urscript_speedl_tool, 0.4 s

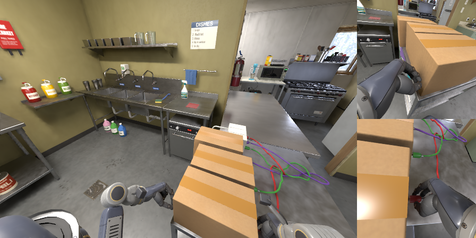R 280 573 178, -44 90 2, 69 33 64, 10, tips 9 40 120, 24 65 126, -1 66 126, -10 43 56, -22 42 51. L -28 555 263, 64 71 -29, -42 0 -91, 1, tips 15 -38 125, 22 -51 124, 6 -56 126, -10 -40 66, -21 -39 60. Base. Camera 638, 0 49 87, 100 0 0

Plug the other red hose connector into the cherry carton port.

speedl(in_tool([0.008, -0.001, -0.003, 0.00, 0.00, 0.00]), a=5) # right
rq_move(255) # right
set_thumb([0.000, 0.000, 0.000]) # right
set_index([0.000, 0.000, 0.000]) # right
set_middle([0.000, 0.000, 0.000]) # right
set_ring([0.000, 0.000, 0.000]) # right
set_little([0.000, 0.000, 0.000]) # right
speedl(in_tool([0.001, 0.000, 0.001, 0.00, 0.00, 0.00]), a=5) # left
rq_move(229) # left
set_thumb([0.000, 0.000, 0.000]) # left
set_index([0.005, -0.012, 0.002]) # left
set_middle([0.000, 0.000, 0.000]) # left
set_ring([0.000, 0.000, 0.000]) # left
set_little([0.000, 0.000, 0.000]) # left
set_base([0.000, 0.000, 0.000])
